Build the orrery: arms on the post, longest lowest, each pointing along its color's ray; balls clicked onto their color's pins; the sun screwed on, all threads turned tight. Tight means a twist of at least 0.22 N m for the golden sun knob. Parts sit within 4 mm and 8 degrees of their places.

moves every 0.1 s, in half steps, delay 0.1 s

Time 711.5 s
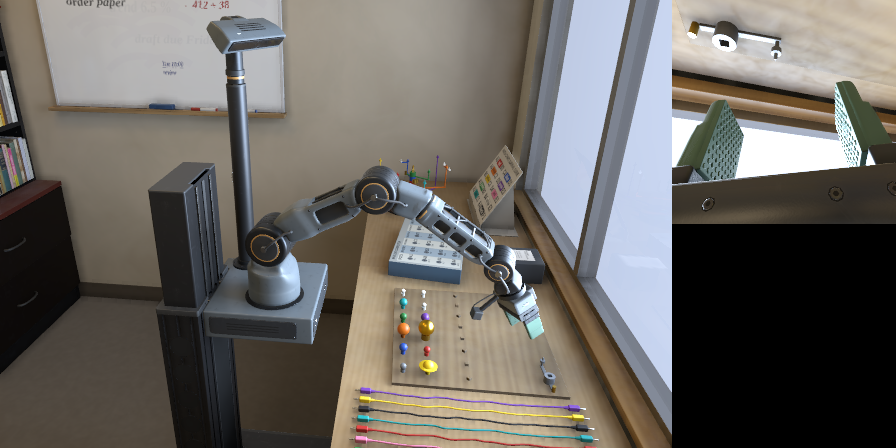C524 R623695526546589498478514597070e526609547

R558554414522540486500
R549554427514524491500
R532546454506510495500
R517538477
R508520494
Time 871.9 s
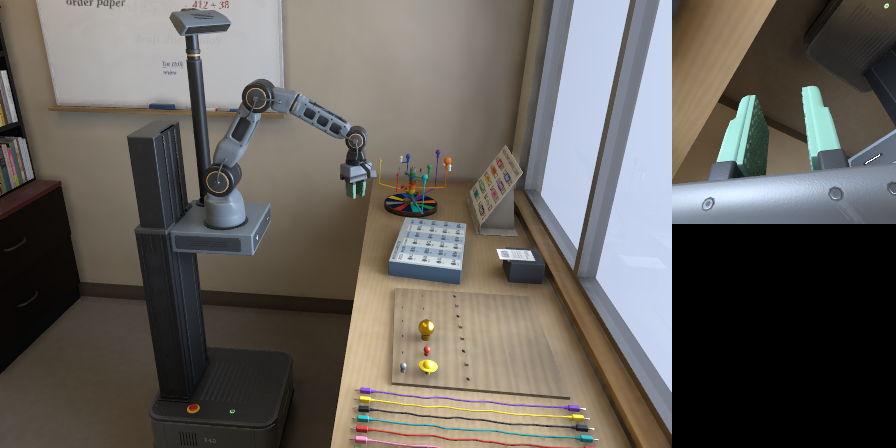C524 R519662673500600500421500439029e441579683

B495500486
R500500503 B501500496
B511500501
B523501503
B535501503
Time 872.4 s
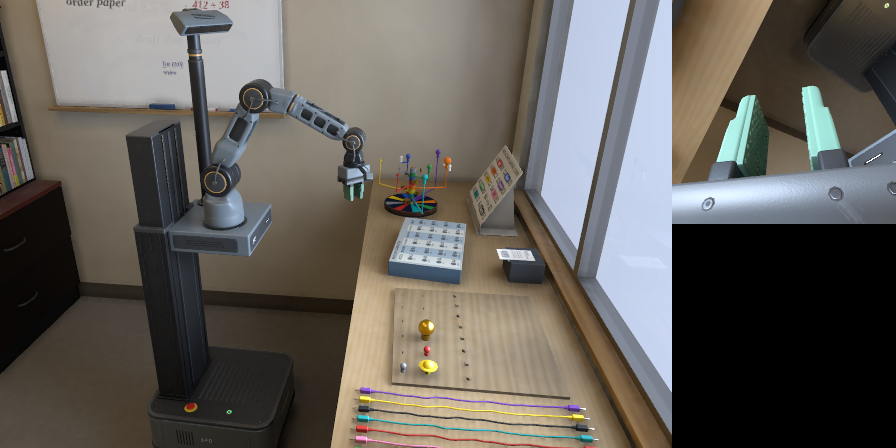C524 R519661669501600500419500442029e440579681

B545501502
B553500501
B560500502
R504502499 B564501502
B566501503
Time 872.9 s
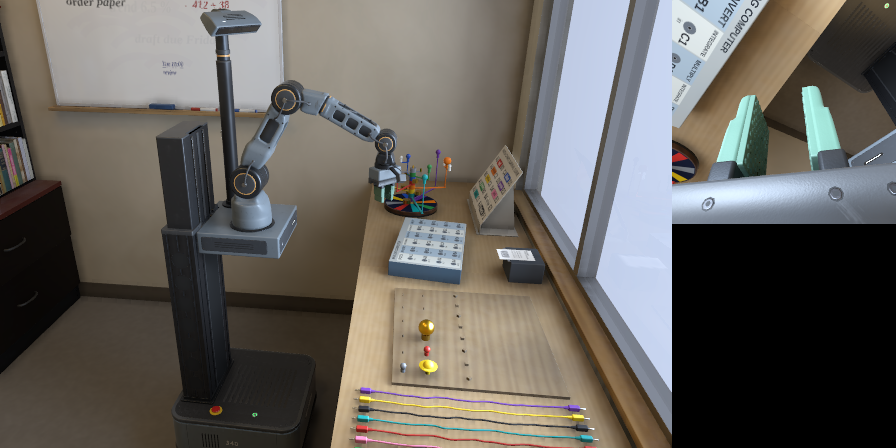C524 R546662666500600500419500441029e465579677

B566500502
B562500501
B558500502
B551500503
B541500502
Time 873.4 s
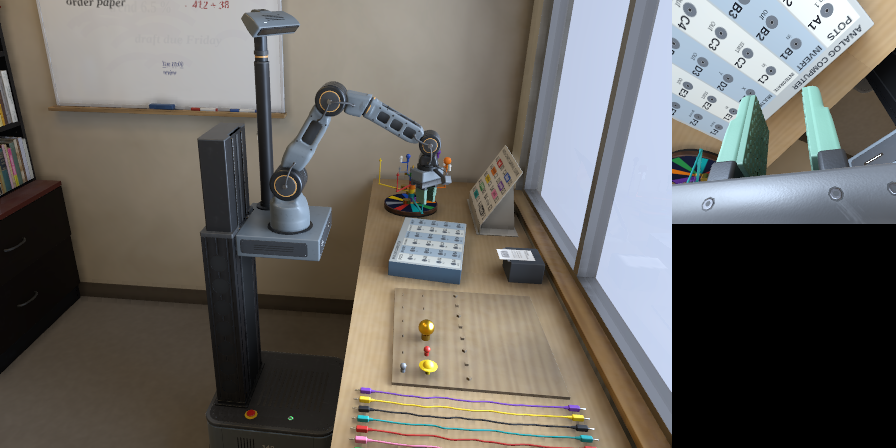C524 R580662662500600500420500440029e499579673

B530500501
B519500501
hold
hold
hold
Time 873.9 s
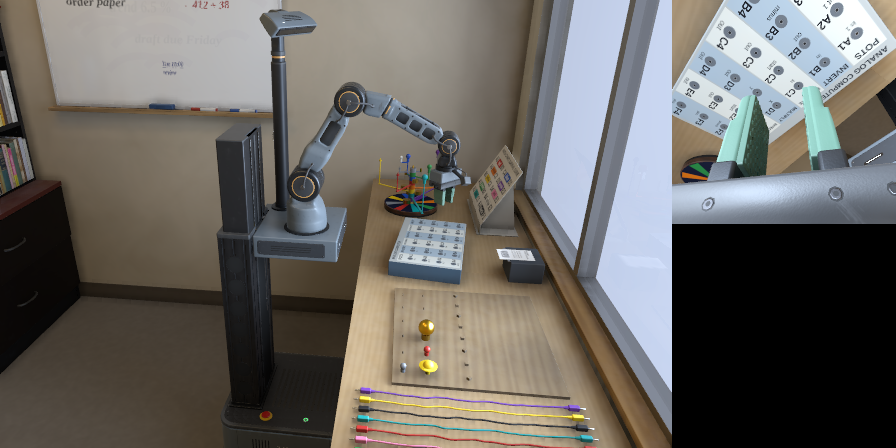C524 R591662661500600500420500440029e513579671

hold
hold
hold
R499500498500500500507
R497504484
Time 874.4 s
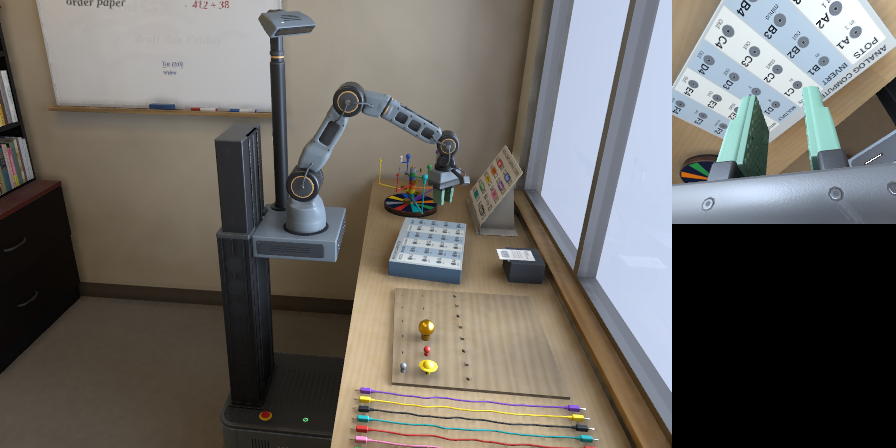C524 R591662661500600500420500440029e513579671

R493508467
R486516441
R480524417499502498500
R476532397495502497500
R474536386492502496500
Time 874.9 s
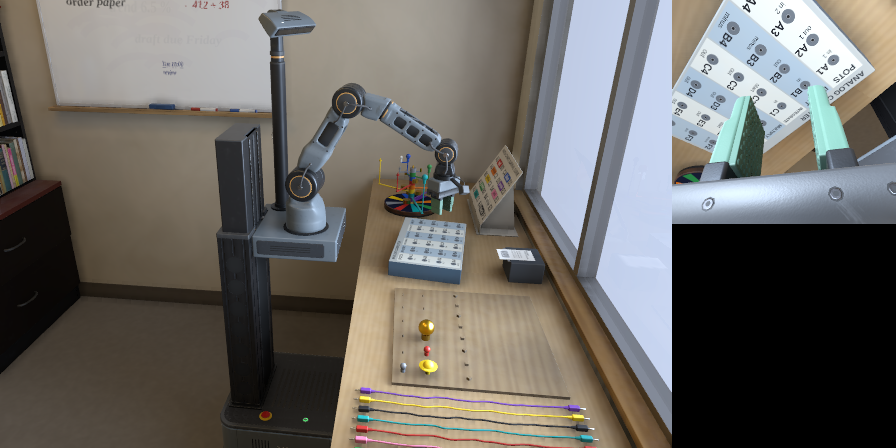C524 R588666647501600499419500441036e513580668

R474540380492502496500
R473540379490504495500
R473540379490504495500
R472540380490504495500
R473540376490504495500
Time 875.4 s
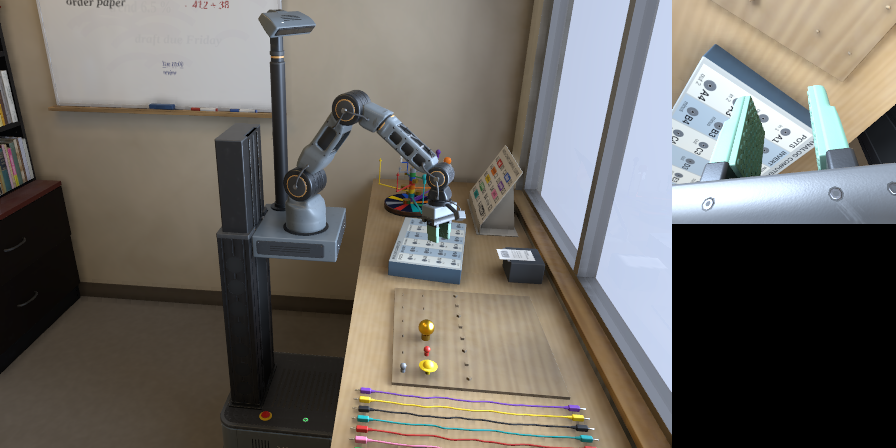C524 R580677615505600492418499443036e514583656

R475540377489504493500
R474540380489504493500
R473540381490504495500
R473542379490504495500
R474542380489504493500
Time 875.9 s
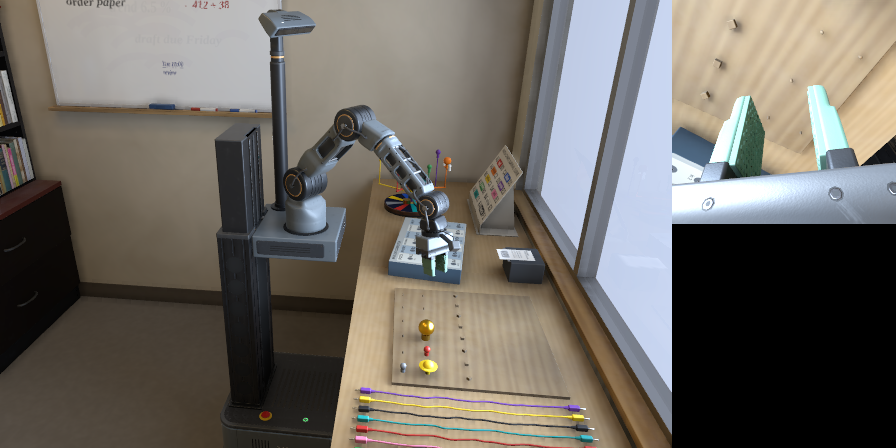C524 R573688583509598484416499446036e516591641

R475544377489504493500
R475546377492504494500
R474548380492502494500
R475550387493502495500
R477552399495502497500
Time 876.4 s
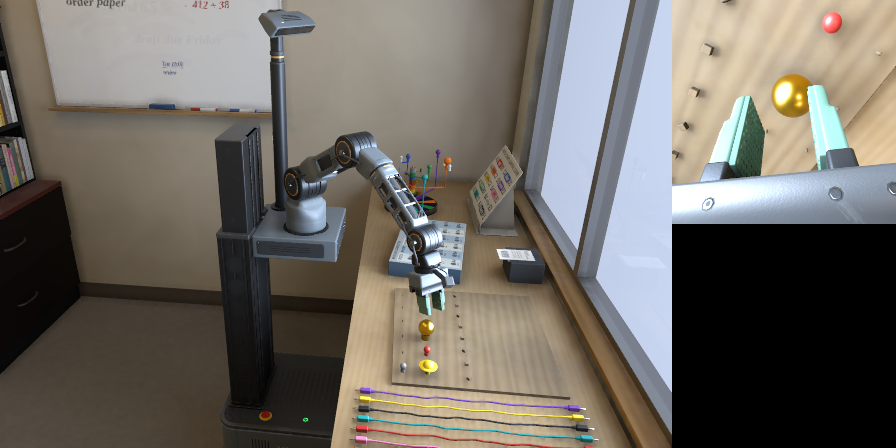C524 R566700551514596477414500449036e516606623

R483552418
R491542450
R498532476497500500500
R501520492
R500510497
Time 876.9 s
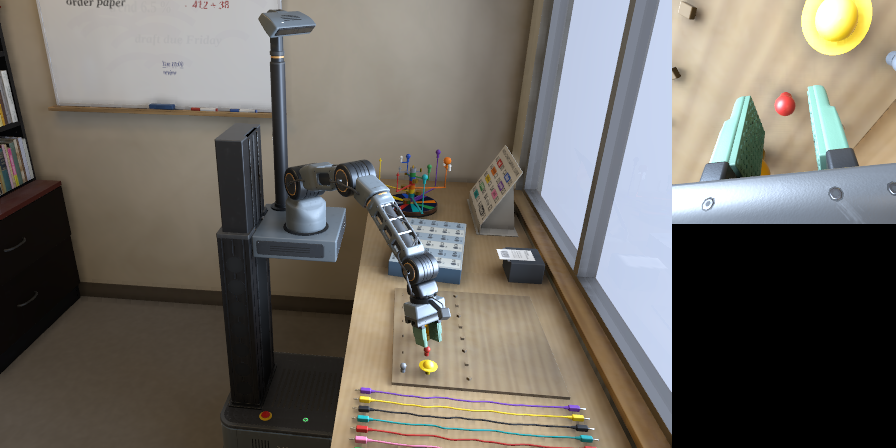C524 R563712536515596475414500449036e516624613

hold
hold
hold
R504514502
R506528500
R504534502
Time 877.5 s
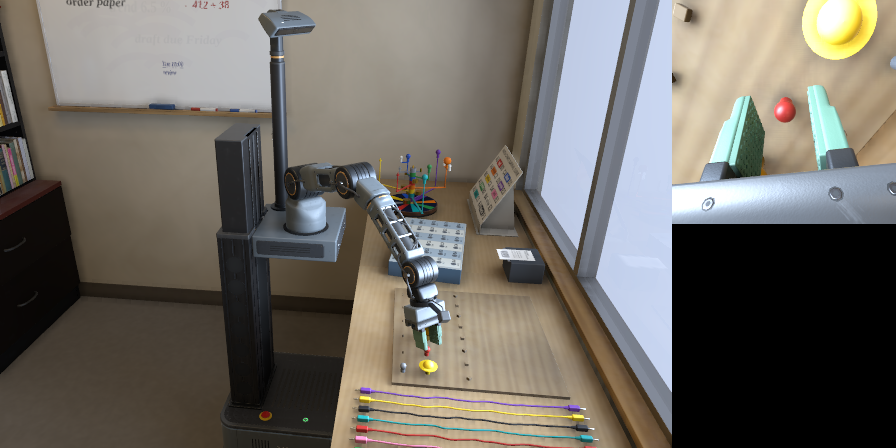C524 R563714536515596474414500449036e516626612

R503528500
R500516500
hold
hold
R500500500500500500464
hold
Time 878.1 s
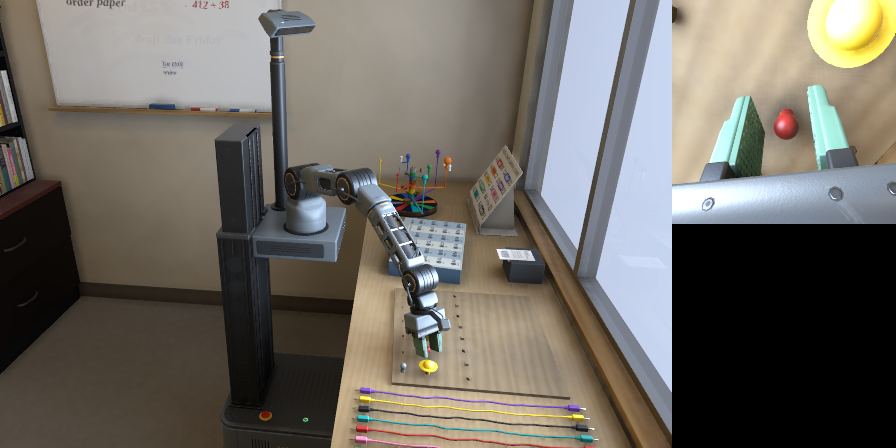C524 R564719536515595474414500449036e517630611

hold
hold
hold
hold
hold
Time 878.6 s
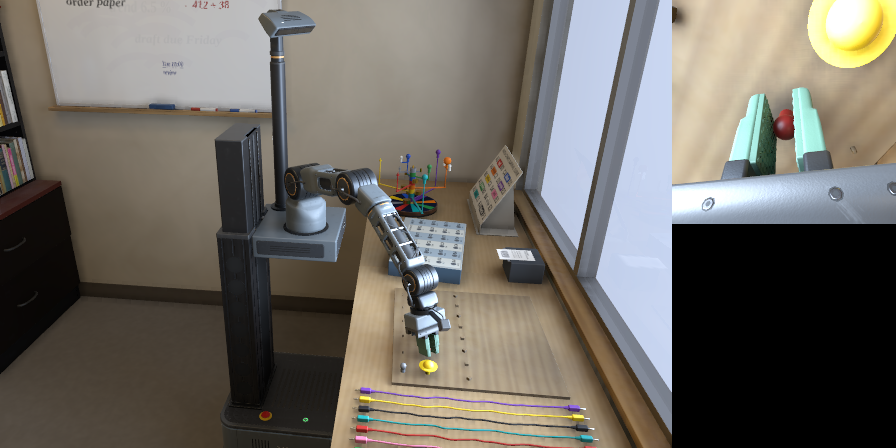C524 R564719536515595474414500449016e517630611

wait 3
R500482503
R501462507
R501436526
R501422551
R502420582501496502500
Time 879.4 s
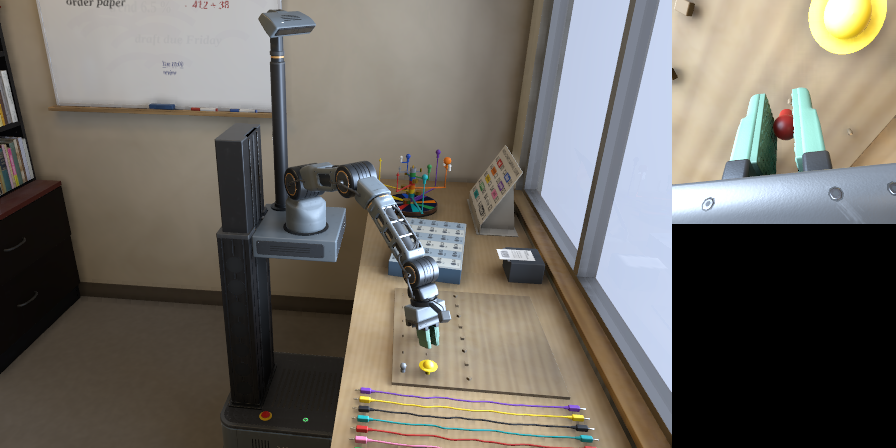C524 R564712538515595474414500449016e516623614

R501428607503490503500
R504438622503484503500
R504450628504480505500
R503458634504474507500
R503462634504470507500
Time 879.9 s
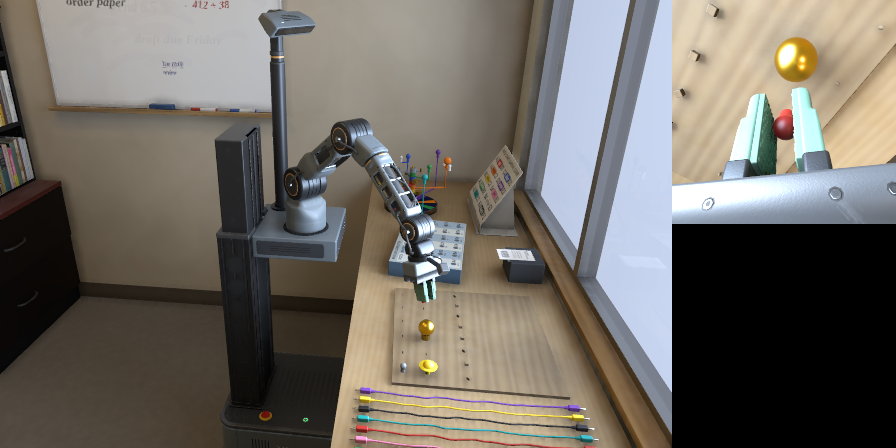C524 R564693565516596477420499441016e513596631

R503466636505466506500
R503470634505464506500
R504474635505462506500
R504476638505460506500
R503478636507460505500
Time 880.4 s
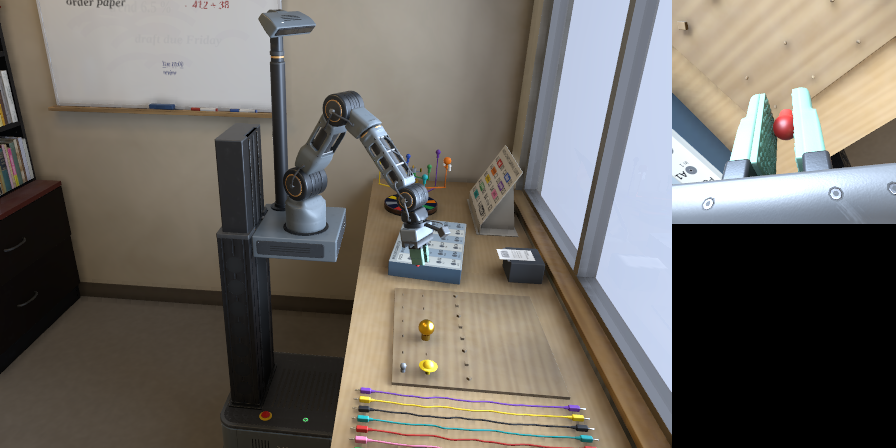C524 R565684601516597484442496419016e507581651

R503478639507460505500
R504480638505462503500
R505480640504460502500
R504482638504460502500
R504482641506460500500
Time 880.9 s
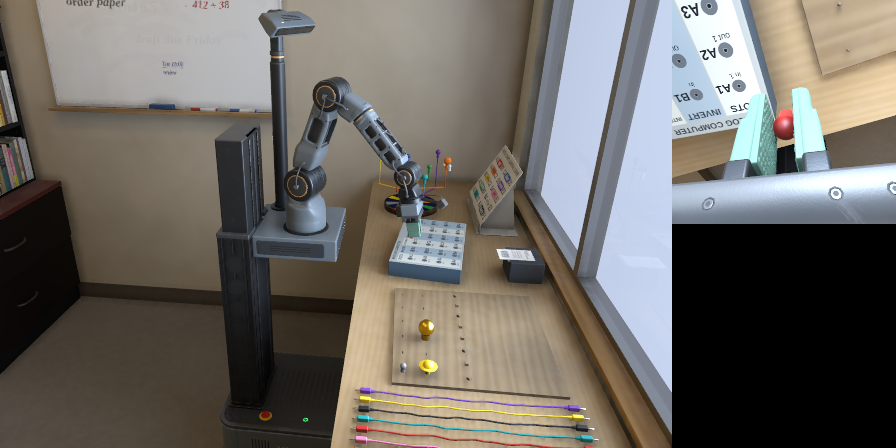C524 R566678637517598493474498403016e498574667

R504484638506460500500
R504484638506460500500
R505484640504460499500
R505484642506460498500
R504484641506462498500
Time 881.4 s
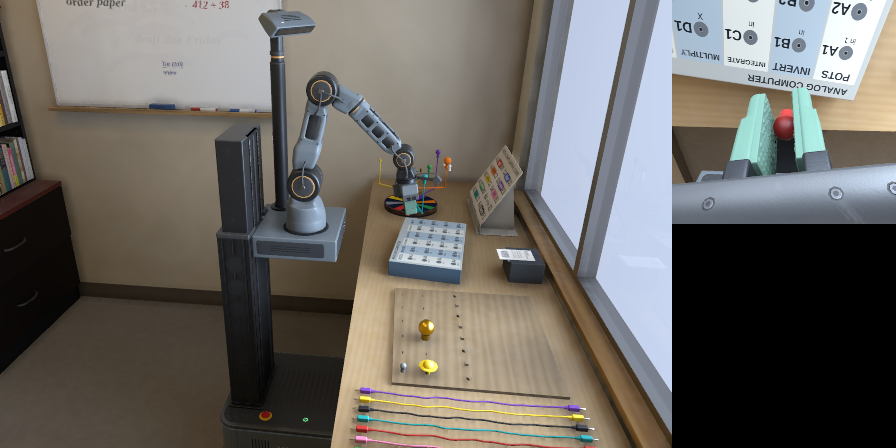C524 R567674674518598502510500400016e491572676

R504484641505460496500
R505486640505460496500
R505486640505460496500
R505486642505462496500
R504486641505462493500
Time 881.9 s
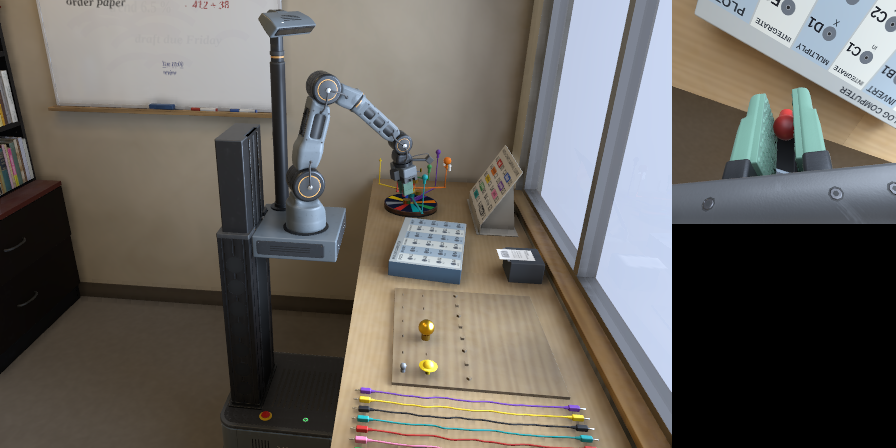C524 R567670711518598511544502410016e493572682

R505488640505462493500
R505488640505464493500
R505490640503472495500
R505492640503476495500
R504494638503482495500
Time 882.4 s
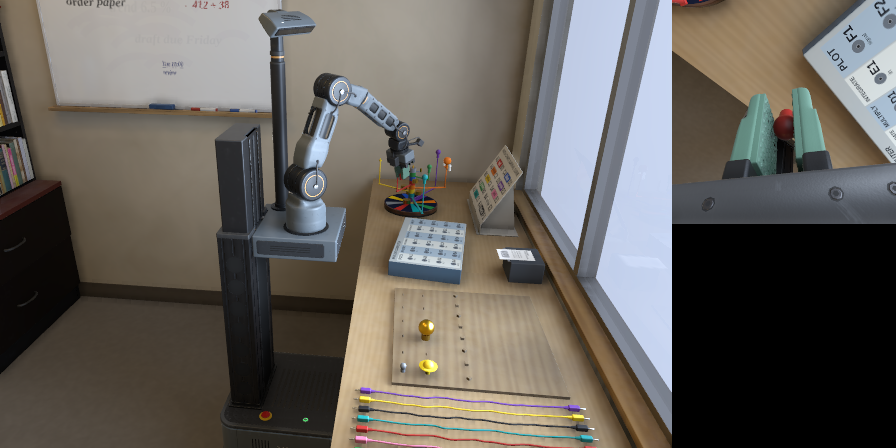C524 R568667747518596520570501428016e500576694

R503498631502488496500
R503504612502492499500
R503512587
R503518550
R501522523
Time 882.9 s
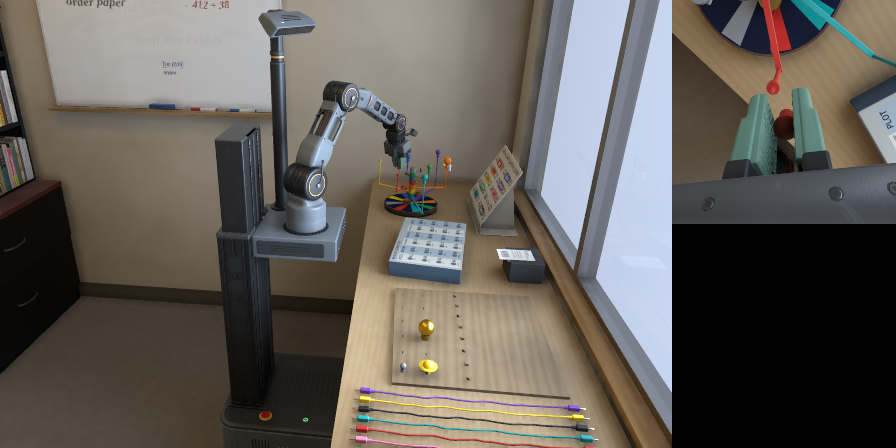C524 R569667778518596522577500436016e507585709

R500516506
R500508500
hold
hold
hold
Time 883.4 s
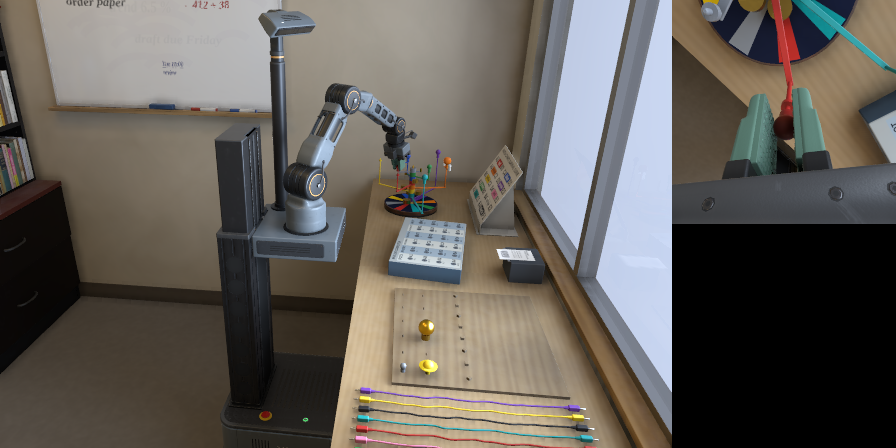C524 R569671781518596523577500436016e508586712

R500504500
R500506500
R500508500
R499508498
R499510498
R500512500502500499500
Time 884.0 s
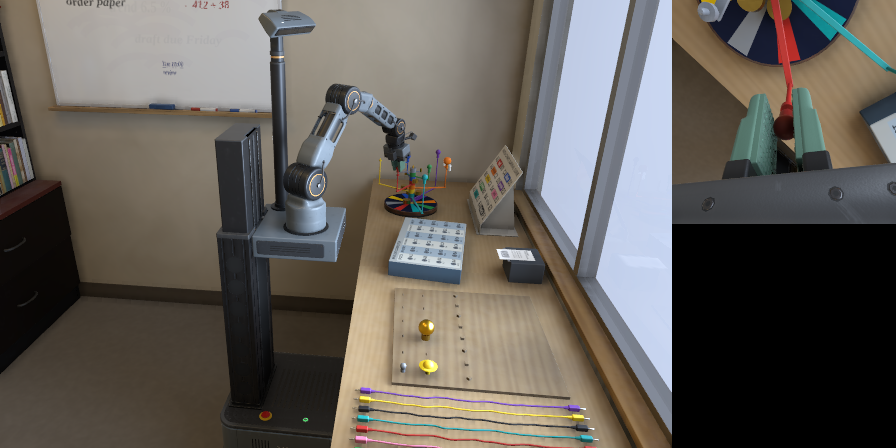C524 R569672781518596523577500436016e509587712

R499514498505500496500
R496516495508500494500
R496516495509500492500
R496520495509500492500
R497526497508500494500
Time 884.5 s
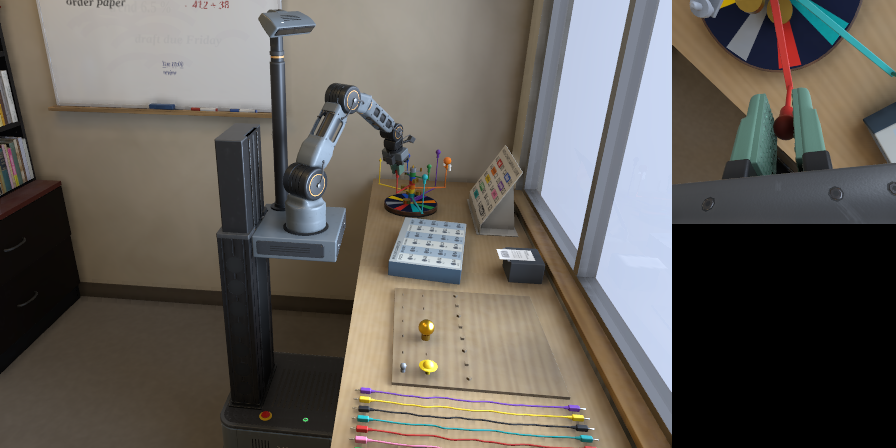C524 R568675780523593528577500436016e508586711

R497530497505500496500
R500526500502500499500
R501522502
R503510503494500505500
R504498505489500509500
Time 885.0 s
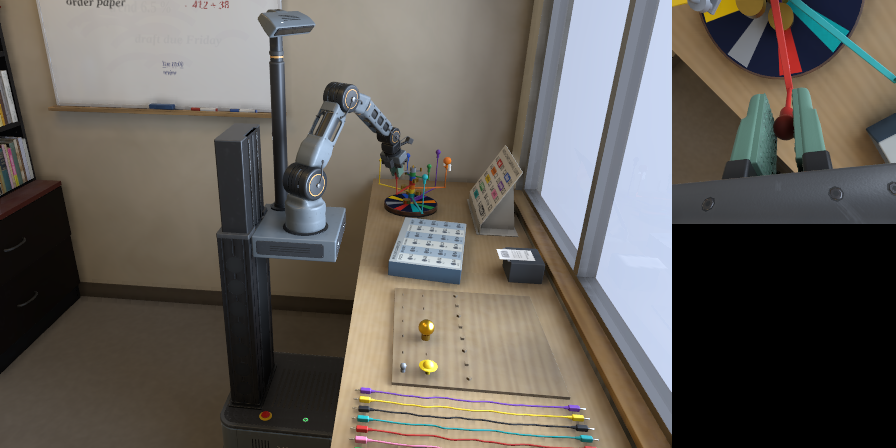C524 R568677780527591532577500436016e507585710

R505488506486500512500
R506480508486500512500
R505484506
R503490503
R500494500
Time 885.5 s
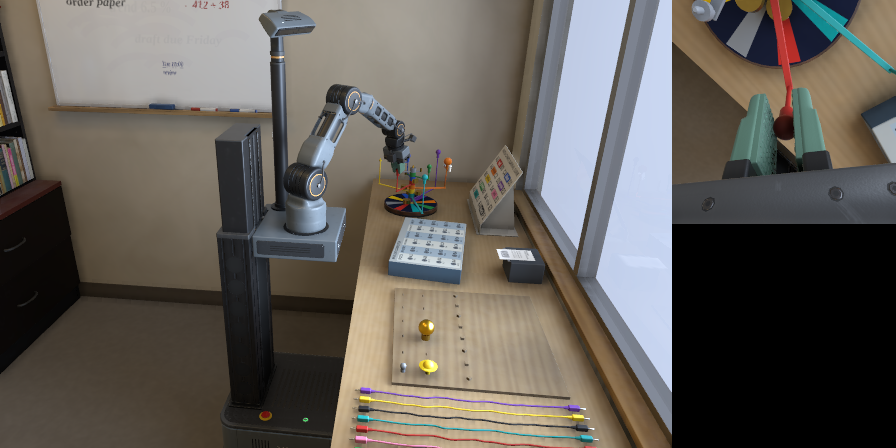C524 R569674781519596523577500436016e509587713

hold
hold
R499496498500500500511
hold
hold
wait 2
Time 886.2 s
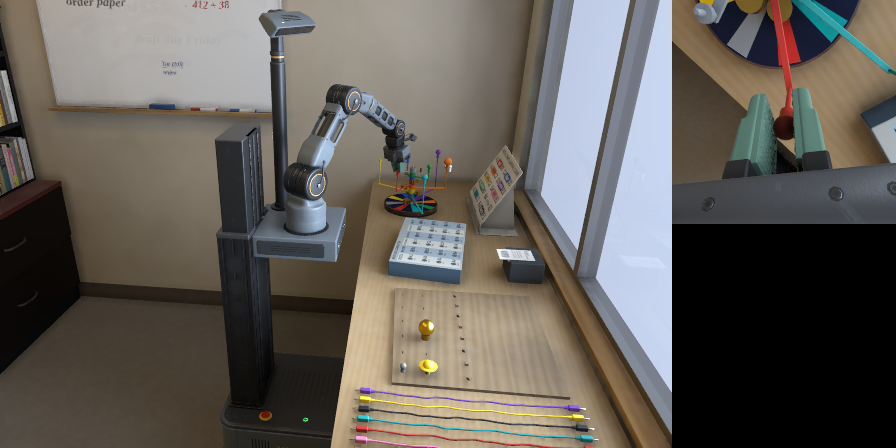C524 R569673781519596523577500436017e509587713

hold
hold
hold
R500492500
R500476500
R499466496
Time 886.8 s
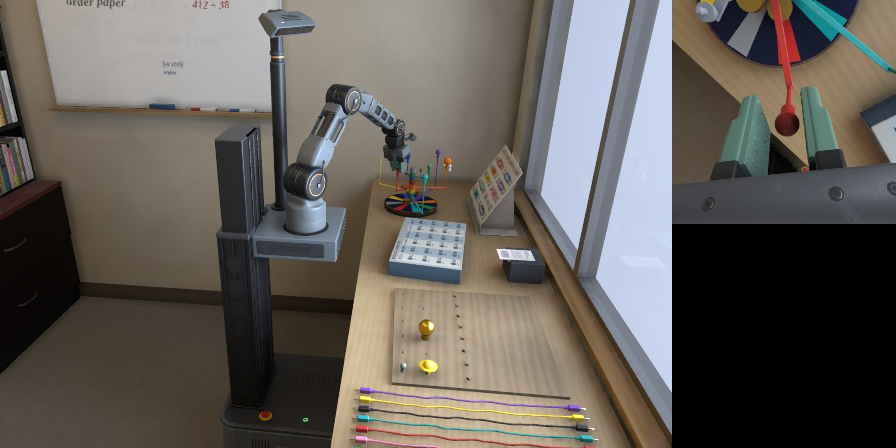C524 R569672781519595523577500436027e509587712

R498468488
R498476470500500500507
R495488441
R492496410498504501500
R490504386498510504500
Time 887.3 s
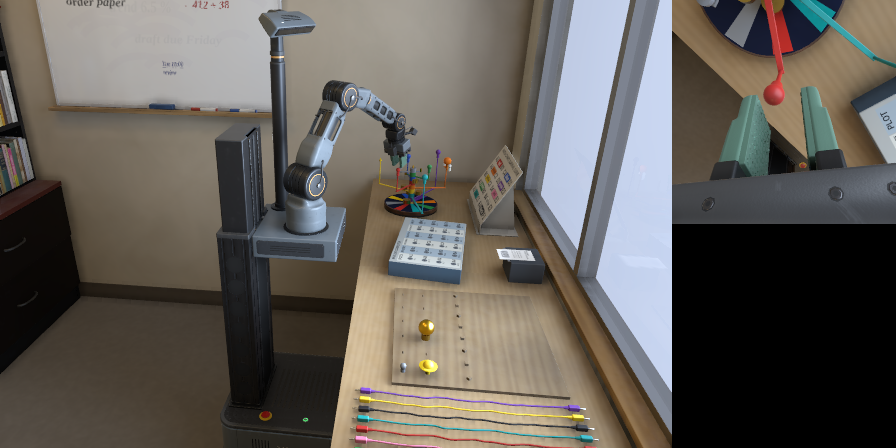C524 R568666775519595523577500436027e506582707

R488508374498516504500
R487512367497520505500
R486516365496526508500
R487518364496532508500
R487520364495538510500
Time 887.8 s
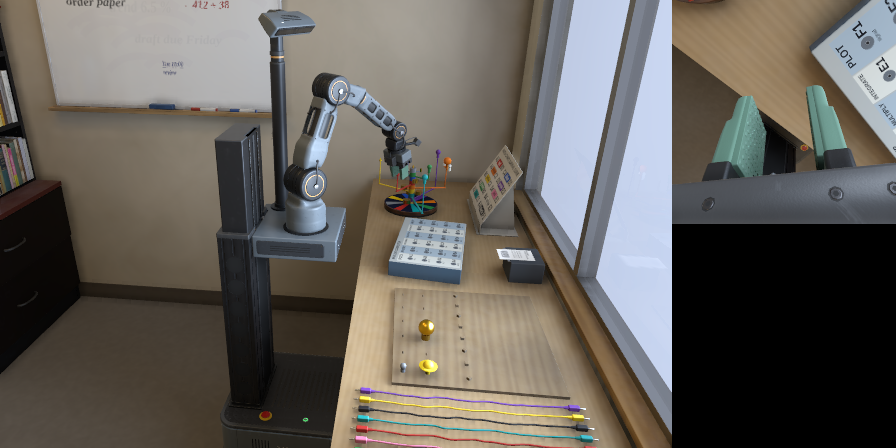C524 R565668742518597519566502425034e497575691

R487518364495542510500
R487520364494544508500
R488520366494544508500
R488520366492544506500
R487522364492544506500
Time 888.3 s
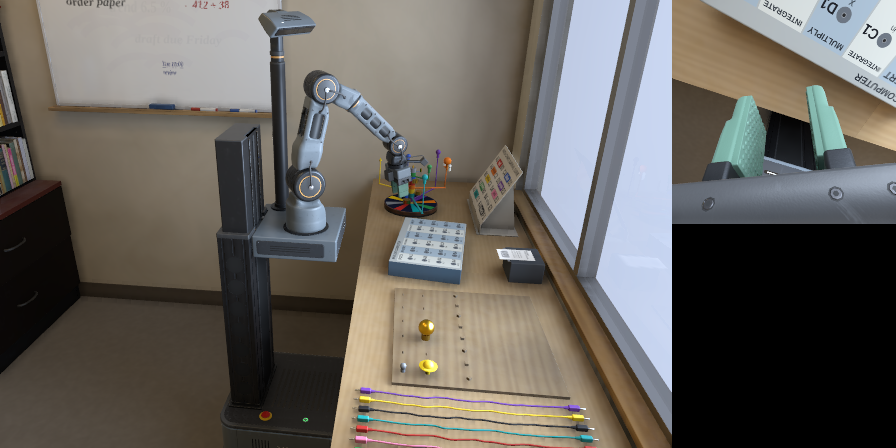C524 R562673706516598509534503406034e490572681

R487522364493546504500
R488522366493546504500
R489520363493546504500
R488522366491544502500
R487522364490544501500
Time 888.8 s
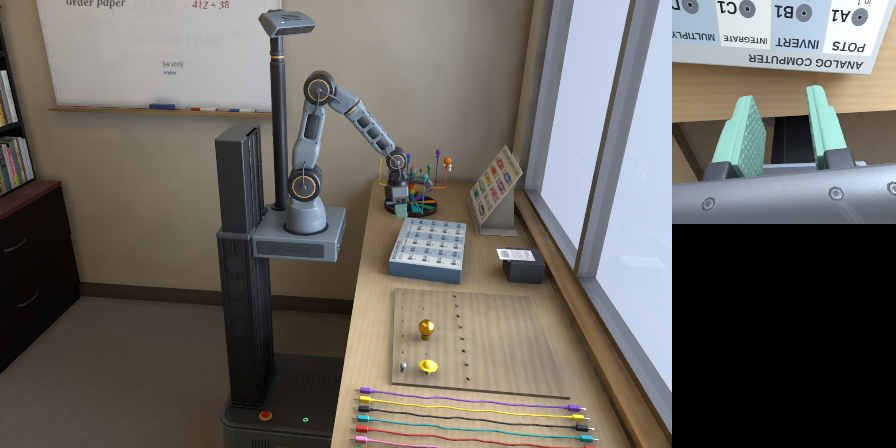C524 R559678670513599498494499400034e490571675

R489522363492546499500
R488522366492544499500
R489522363490544498500
R489522363490544498500
R490522364490544495500
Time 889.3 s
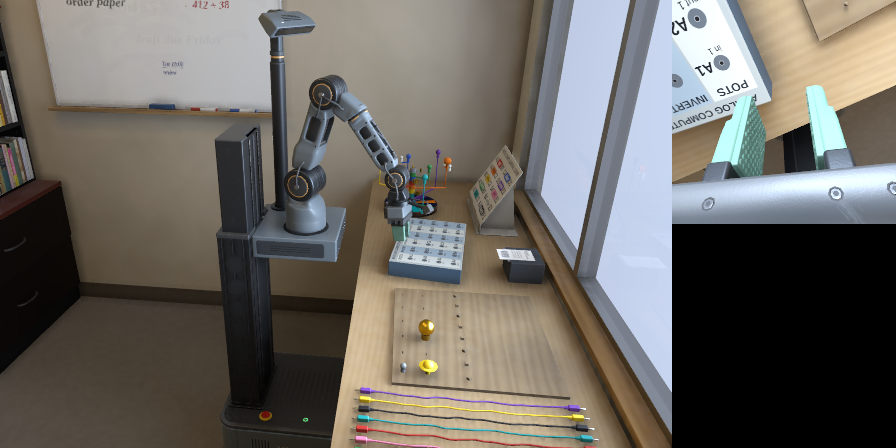C524 R555684634510599487455493411034e497574666

R490522364490544495500
R487522364489544493500
R487524361489546493500
R489524363489544491500
R490524364489542491500
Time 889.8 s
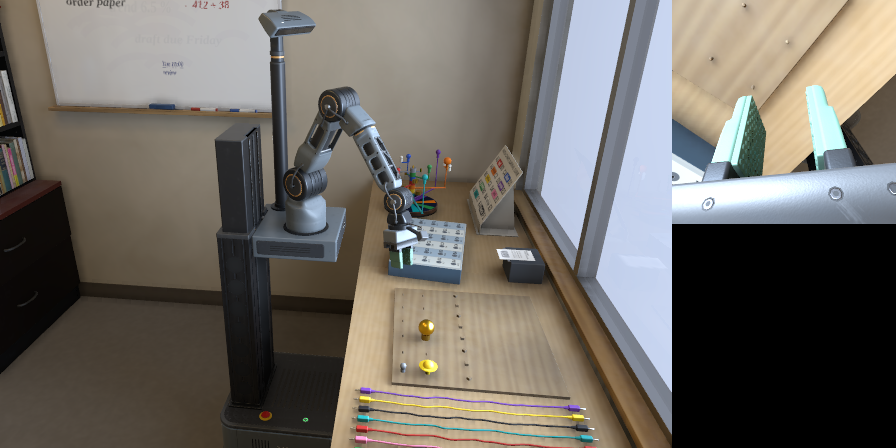C524 R552691599508597476423490437034e505580650

R489524363489544491500
R489524363488542489500
R488526366488538489500
R488526366491534489500
R489528363492530491500
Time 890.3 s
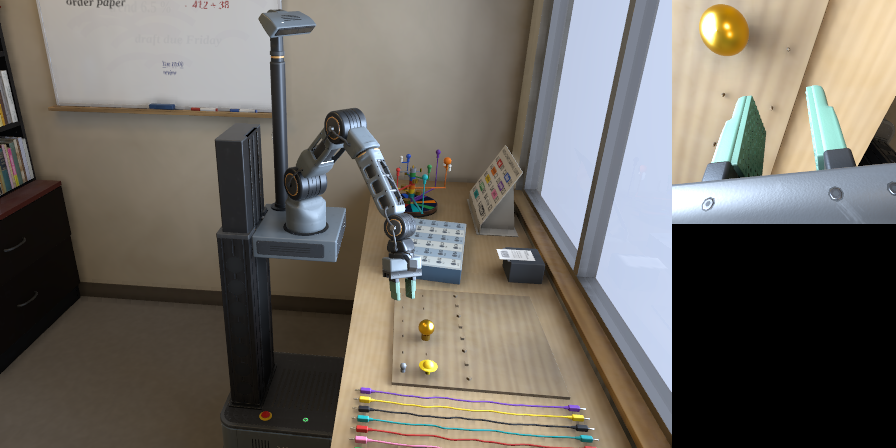C524 R549697563505594465405494470034e509593632

R490530367494524492500
R488532371493518495500
R490534383495510497500
R491534400497506497500
R493534427
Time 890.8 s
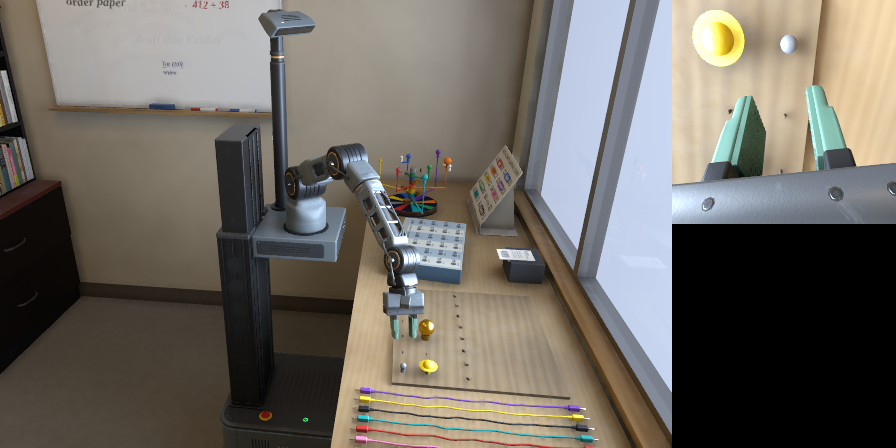C524 R546705530503592460401499489034e510615614

R496530459
R501522483497500500500
R502512493
R500506497
hold
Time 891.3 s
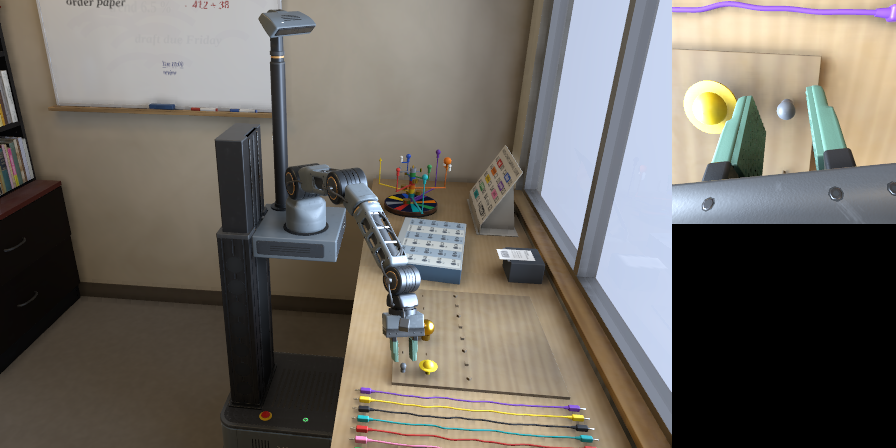C524 R545712519503591460400500491034e510629608

hold
R501514502
R503528500
R503534500
R500528500
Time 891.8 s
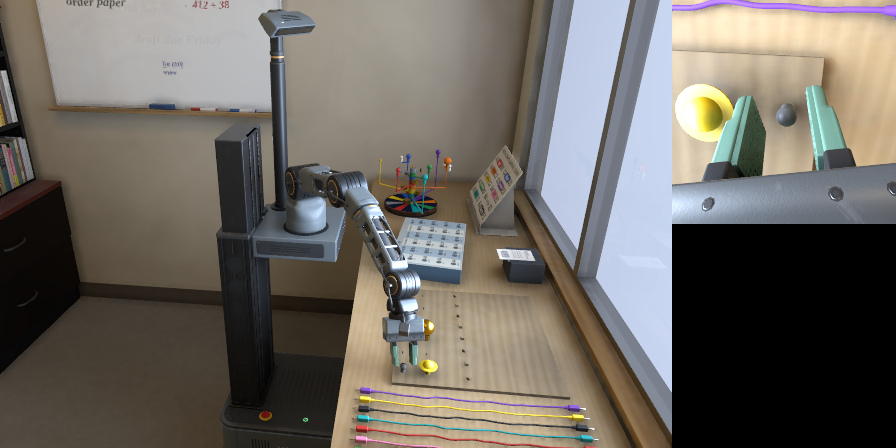C524 R545716519504591459400500491034e510631607

R500516500
hold
hold
R500500500500500500466
hold
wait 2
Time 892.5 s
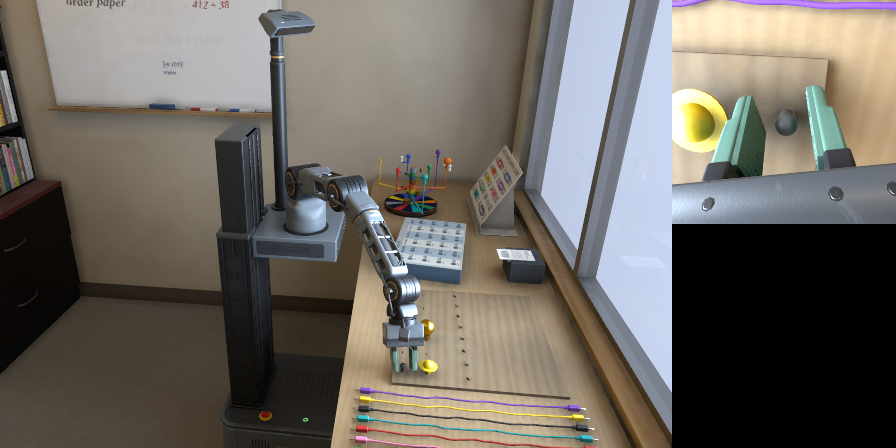C524 R545719519504591459400500491034e510634607

hold
hold
hold
hold
R500486503
